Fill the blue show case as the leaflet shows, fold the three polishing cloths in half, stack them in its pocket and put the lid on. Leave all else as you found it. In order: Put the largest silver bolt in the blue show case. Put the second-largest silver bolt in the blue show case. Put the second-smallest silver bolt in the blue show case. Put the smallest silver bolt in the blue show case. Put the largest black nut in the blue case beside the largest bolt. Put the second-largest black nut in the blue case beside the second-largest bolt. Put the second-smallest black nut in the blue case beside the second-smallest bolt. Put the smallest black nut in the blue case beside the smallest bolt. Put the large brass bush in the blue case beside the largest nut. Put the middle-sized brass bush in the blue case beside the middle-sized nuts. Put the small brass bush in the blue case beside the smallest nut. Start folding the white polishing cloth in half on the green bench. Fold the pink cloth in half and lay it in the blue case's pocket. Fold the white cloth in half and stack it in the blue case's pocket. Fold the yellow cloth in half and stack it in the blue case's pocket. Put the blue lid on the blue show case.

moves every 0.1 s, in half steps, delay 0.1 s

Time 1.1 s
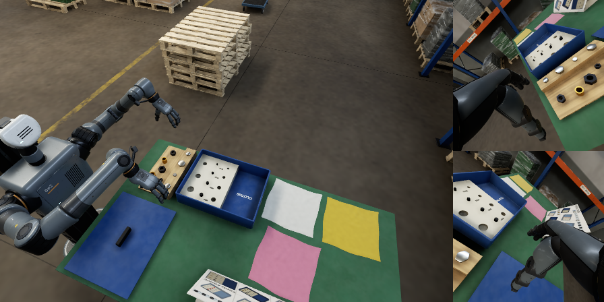C549 R427731389500600501594501466096t517487622i529606624m506607625r482607621e357695322 L421734501501600500406501535096t517513622i529394623m506393625r482393621e336747528

hold
Lm500502500
Lm500519499r501511501
Lm500544486r504542495
Li500501500m500554464r505562468
Lm500540458r503550450
Lm500517471r501522458
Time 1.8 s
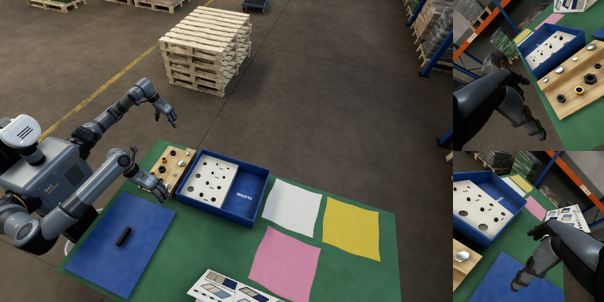C549 R427731389500600501594501466096t517487622i529606624m506607625r482607621e357695322 L421734501501600500406501535075t517513622i529395624m506447599r487450601e336747528

Lm500504488
Lm500501494r500501493
Lm500500495r500499495
R496500494
R490500486
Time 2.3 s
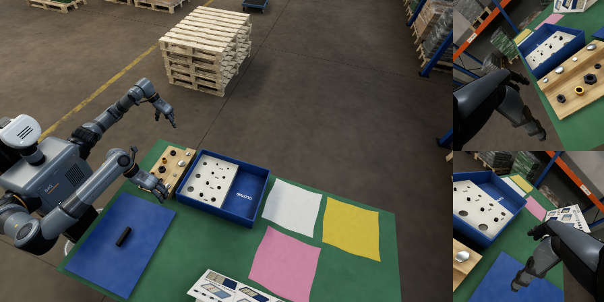C549 R427731389500600501594501466096t517487622i529606624m506607625r482607621e357695322 L421734501501600500406501535071t517513622i529395624m506456576r487460568e336747528

R484500478
R480500468
R474500460
R468500452
R462500442
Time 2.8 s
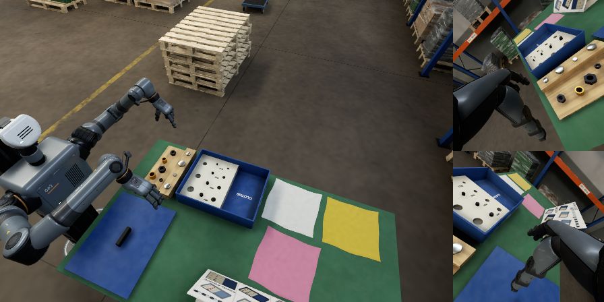C549 R422732381500600501594500466096t517487622i529606623m506607625r482607621e352696314 L421734501501600500406501535071t517513622i529395624m506456575r487460567e336747528

R456500434
R452500428
R448500424
R446500422
R448500420
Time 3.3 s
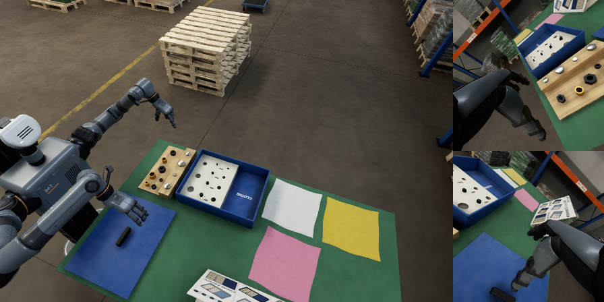C549 R409732361500600501594500466096t517487622i529606623m506607625r482607621e337697298 L421734501501600500406501535071t517513622i529395623m506456575r487460567e336747528

R448500420
R448498420
R446500420
R446500420
R446500420
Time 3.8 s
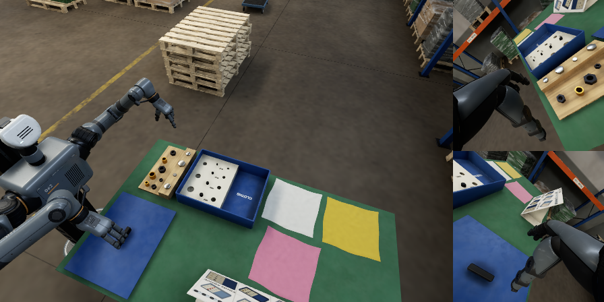C549 R394732339500600501594500466096t517487622i529606623m506607625r482607621e311700285 L421734501501600500406501535071t517513622i529395623m506456575r487460567e336747528

R446500422
R446500422
R448500420
R450500424
R454500430
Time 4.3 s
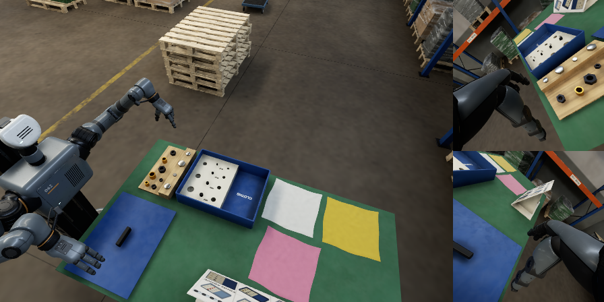C549 R379732317500600500594500466096t517487622i529606623m506607625r482607621e279699287 L421734501501600500406501535071t517513622i529395623m506456575r487460567e336747528

R458500438
R464500446e444498530 L500500500
R470500454
R476500462
R482502472
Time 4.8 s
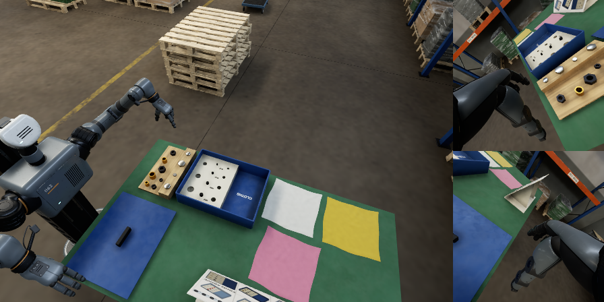C549 R369732302500600500594500466096t517487622i529606623m506607625r482607621e260697296 L421734501501600500406501535071t517513622i529395623m506456575r487460567e336747528

R486500480
R492500488
hold
R500500498
hold
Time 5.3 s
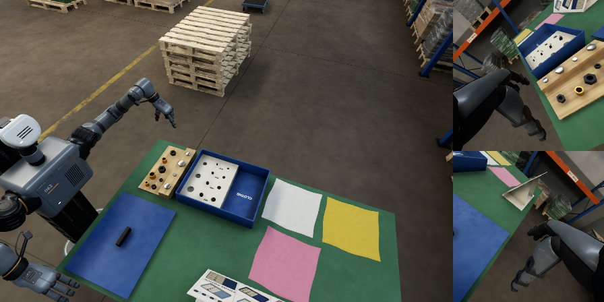C549 R367732298500600500594500466096t517487622i529606623m506607625r482607621e256696299 L421734501501600500406501535071t517513622i529395624m506456575r487460567e336747528

hold
B500500502
B500500506
B500500513
B500500520
B500500526
R500500502 L500500502 B500500531
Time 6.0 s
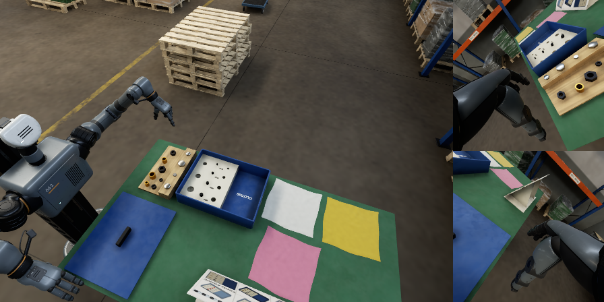C549 R371732300500600500595500469096t517487622i529606623m506607625r482607621e260696298 L418734505501600500405500531071t517513622i529395623m506456575r487460567e332747530

L498500502 B500500536
B500500542
B500500547
R502498502 B500500552
B500500556
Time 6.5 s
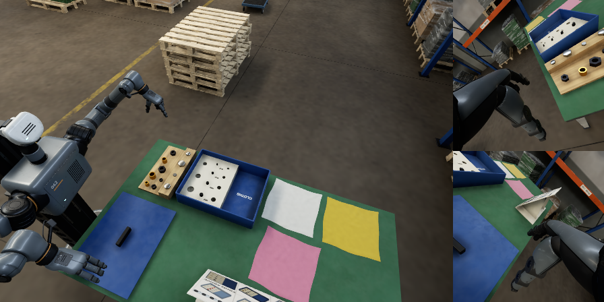C549 R386732313500600500599500484096t517487622i529606623m506607625r482607621e277696294 L403734522501600500401501517071t517513622i529395623m506456575r487460567e314747534

B500500561
B500500565
L498500502 B500500569
B500500572
B500500576
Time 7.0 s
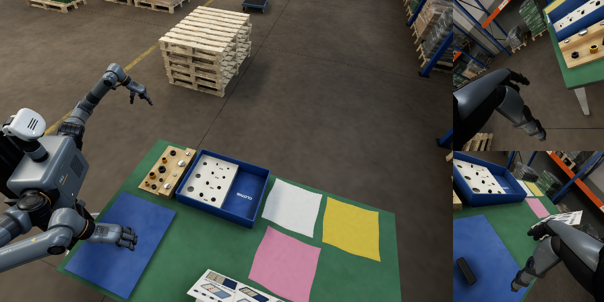C549 R407732337500600500600500507096t517487622i529606623m506607625r482607621e306696293 L373734545500600500400501493071t517513622i529395623m506456575r487460567e284747535

B500500579
R500500502 B500500581
B500500582
B500500583
B500500584
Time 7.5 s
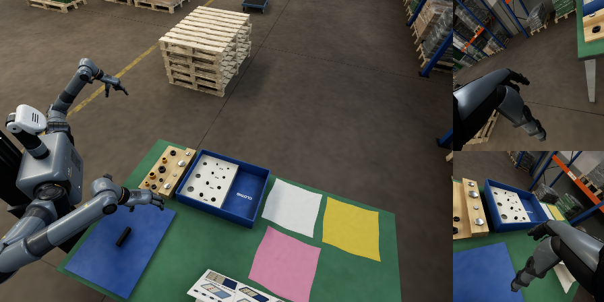C549 R424732375500600500593500537096t517487622i529606623m506607625r482607621e341696302 L330734563500600500407501464071t517513622i529395623m506456575r487460567e248747526

B500500585
B500500585
B500500584
B500500583
B500500582
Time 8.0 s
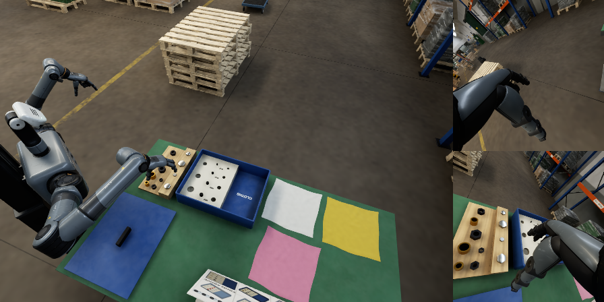C549 R429732418500600500577500564096t517487622i529606623m506607625r482607621e373696323 L280734566500600501423501436071t517513622i529395623m506456575r487460567e214747506

B500500580
B500500577
B500500575
B500500572
R500500498 B500500568
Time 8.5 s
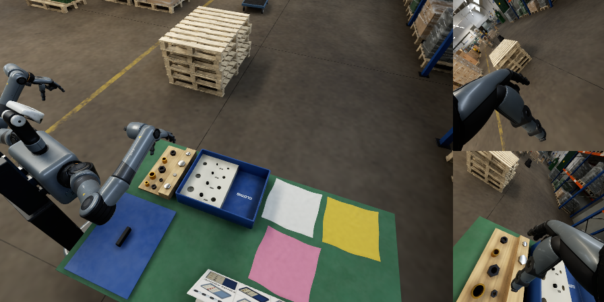C549 R421732458500600500554500584096t517487622i529606623m506607625r482607621e396696350 L235734555500600501446501416071t517513622i529395623m506456575r487460567e190747478

B500500563
B500500559
B500500555
L502498500 B500500550
B500500545
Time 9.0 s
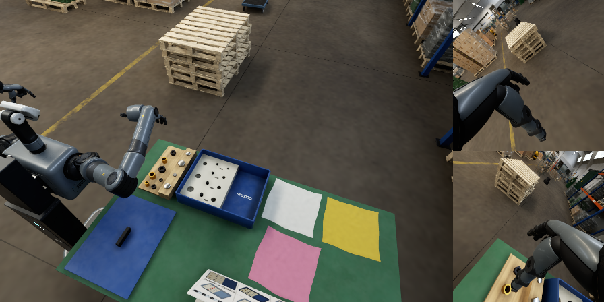C549 R406732487500600500532500595096t517487622i529606623m506607625r482607621e408696376 L202734537500600501467501406071t517513622i529395623m506456575r487460567e177747451

R502500498 B500500539
B500500534
B500500528
L502500502 B500500522
B500500516
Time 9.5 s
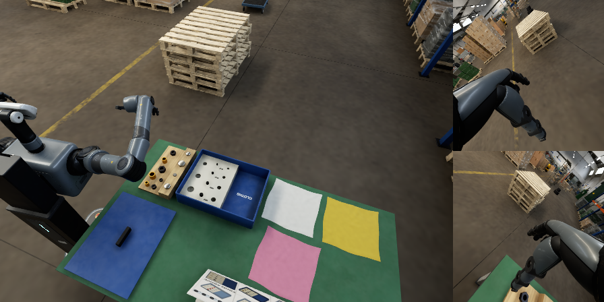C549 R394732503500600500518500598096t517487622i529606623m506607625r482607621e412696393 L185734522500600501481501402071t517513622i529395623m506456575r487460567e172747433

R502500498 B500500510
hold
B505500501
B515500500
B527500499
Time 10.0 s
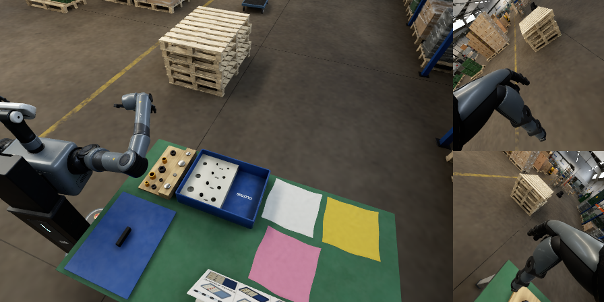C549 R391731506500600500515500599096t517487622i529606623m506607625r482607621e412696398 L181734519500600501485501401071t517513622i529395623m506456575r487460567e172747430

L502504510 B538500499
B547500500
B554500500
B560500500
B563500500
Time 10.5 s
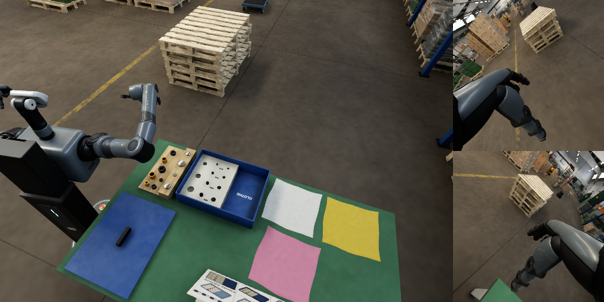C549 R395732528500600500515500599096t517487622i529606623m506607625r482607621e415696419 L185734541500600501485501401071t517513622i529395623m506456575r487460567e175747452

B564500500
B564500500
B561500500
B555500500
B548500500
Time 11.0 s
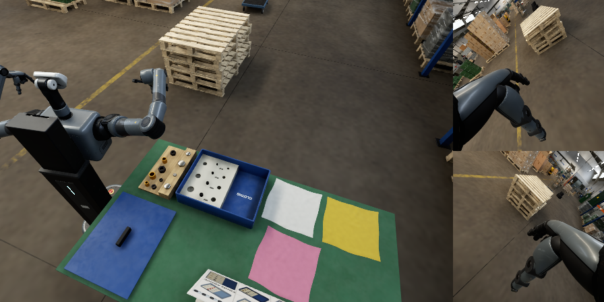C549 R400732563500600500515500599096t517487622i529606623m506607625r482607621e421696454 L190734576500600500485500401071t517513622i529395623m506456575r487460567e180747487

R500498496 B539500500
B529500500
B518500500
hold
B503500497
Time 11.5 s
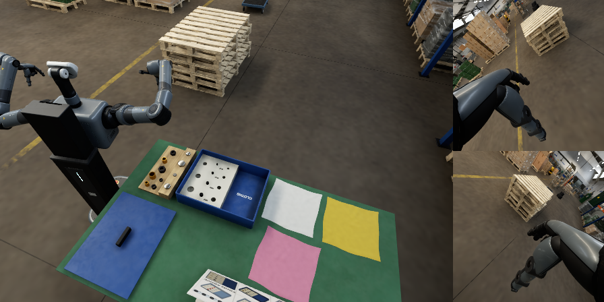C549 R403732583500600500515501599096t517487622i529606623m506607625r482607621e424696473 L193734596500600500485500401071t517513622i529395623m506456575r487460567e183747506

B507500492
B513500485
B518500478
B523499472
L502500502 B528499467
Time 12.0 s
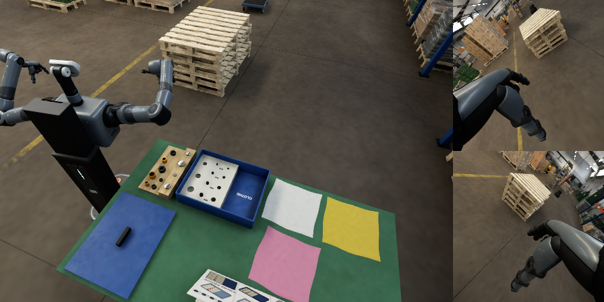C549 R407732584500600500518500598096t517487622i529606623m506607625r482607621e424696474 L198734605500600501481501402071t517513622i529395623m506456575r487460567e185747516

R502500498 B532499464
L502500502 B537499460
B542498453
R502502502 B546498447
R504500500500502500500 L504500502 B550497444
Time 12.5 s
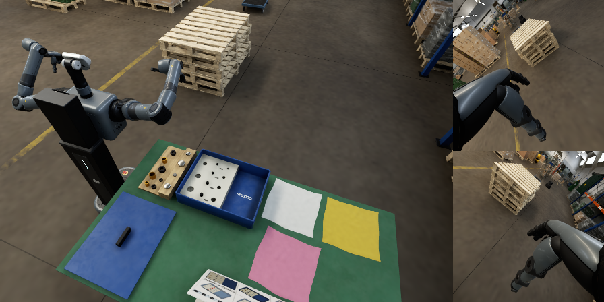C549 R424732585500600500533500594096t517487622i529606623m506607625r482607621e424696475 L221734638500600501466501406071t517513622i529395623m506456575r487460567e194747552

B553497441
B556497437
R500502500 B560496434
B563496430
R504502500 B565495428
